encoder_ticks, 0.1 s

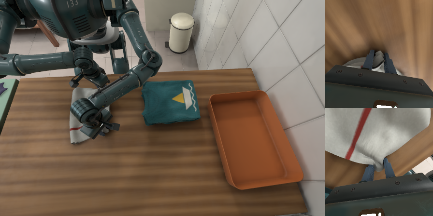R joints 89 -3 -92 94 -91 88 -47, 337 109 12, 0 0 -100, -59 -81 0, 27. L joints 77 25 -71 76 75 -100 -78, 546 138 12, 0 0 -100, 81 -58 0, 27. Torso joints 259. Base. Camera 751 349 665, -41 6 -91, 7 100 3
3063,2012,1002,3121,1017,3049,1518,27,2920,2334,1242,2912,2899,913,1157,27,259,0,0,2048

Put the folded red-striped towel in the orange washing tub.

3062,2014,998,3119,1011,3047,1514,23,2916,2330,1239,2910,2898,913,1161,24,259,0,0,2048
